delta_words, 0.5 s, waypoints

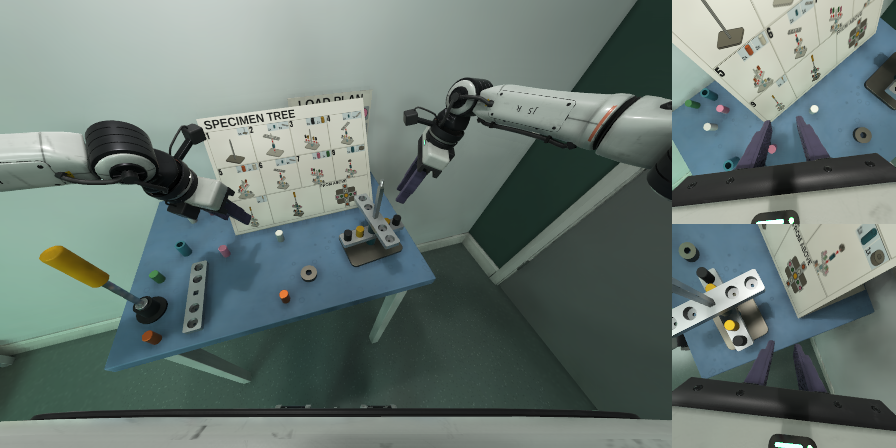R 182 416 463, -25 97 6, 24 0 97, 36. L -239 394 356, 12 91 41, 96 0 -27, 46. Base. Head 0 50. Camera 1308, 0 76 65, 100 0 0

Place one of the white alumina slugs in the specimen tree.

R right 0 tipaway 0 L left 184 down 48 away 80 cw 16
